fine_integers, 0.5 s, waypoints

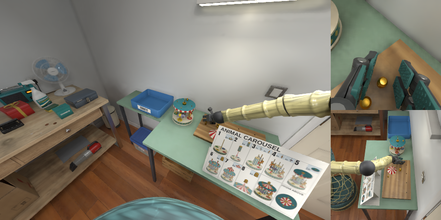R 919 -139 52, 68 19 -70, 27 -96 1, 38. Camera 133 22 711, 76 21 -62, 27 -96 0
91907,-13867,5203,-27826,-3885,-11622,3820

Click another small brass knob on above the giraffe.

91920,-13878,5150,-27816,-3888,-11633,19
